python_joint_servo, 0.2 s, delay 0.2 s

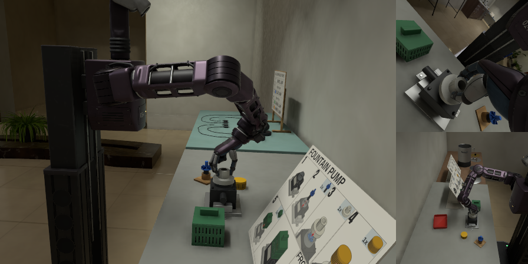R joints 101 17 -127 89 134 -80 -134, 398 -66 118, 1 1 -100, -99 -13 -1, 29, tips 16 18 104, 21 60 106, 5 59 105, -9 35 47, -18 35 43. Torso joints 684. Base. Camera 328 -1035 473, -2 97 -23, 100 2 3
arm.servo_j([1.759, 0.300, -2.216, 1.555, 2.333, -1.398, -2.346])
arm.gripper.move(0.029)
arm.move_thumb(0.016, 0.018, 0.104)
arm.move_index(0.021, 0.060, 0.106)
arm.move_middle(0.005, 0.059, 0.105)
arm.move_ring(-0.009, 0.035, 0.047)
arm.move_little(-0.018, 0.035, 0.043)
torso.move(0.684)
base.move(0.000, 0.000, 0.000)

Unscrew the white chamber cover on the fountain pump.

arm.servo_j([1.765, 0.281, -2.221, 1.554, 2.326, -1.412, -2.362])
arm.gripper.move(0.015)
arm.move_thumb(0.013, 0.030, 0.102)
arm.move_index(0.020, 0.054, 0.105)
arm.move_middle(0.005, 0.055, 0.104)
arm.move_ring(-0.009, 0.036, 0.047)
